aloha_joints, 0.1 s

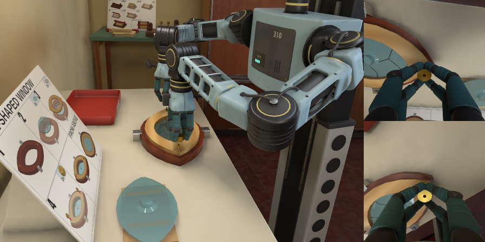R joints 51 72 -54 133 81 -96 -164, 356 -254 86, 0 0 -100, -76 -65 0, 0, tips 19 -5 132, 19 9 131, -19 7 131, -19 -7 131. L joints 66 24 -71 108 -109 105 163, 406 38 84, 0 1 -100, 8 100 1, 0, tips 19 7 131, 19 -8 131, -19 -7 132, -19 8 131. Torso joints 665. Base. Camera 686 822 493, -31 -86 -40, -94 33 3
[1.157, 0.415, -1.232, 1.881, -1.899, 1.833, 2.843, 0.00, 0.019, 0.007, 0.131, 0.019, -0.008, 0.131, -0.019, -0.007, 0.132, -0.019, 0.008, 0.131, 0.884, 1.264, -0.940, 2.319, 1.407, -1.674, -2.865, 0.00, 0.019, -0.005, 0.132, 0.019, 0.009, 0.131, -0.019, 0.007, 0.131, -0.019, -0.007, 0.131, 0.665, 0.000, 0.000, 0.000]

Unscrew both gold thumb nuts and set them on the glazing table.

[1.203, 0.579, -1.257, 1.977, -1.821, 1.788, 2.547, 0.00, 0.019, 0.004, 0.130, 0.019, -0.004, 0.130, -0.019, -0.003, 0.130, -0.019, 0.005, 0.130, 0.857, 1.409, -0.902, 2.290, 1.466, -1.607, -2.626, 0.00, 0.019, -0.003, 0.131, 0.019, 0.006, 0.129, -0.019, 0.006, 0.130, -0.019, -0.005, 0.130, 0.666, 0.000, 0.000, 0.000]
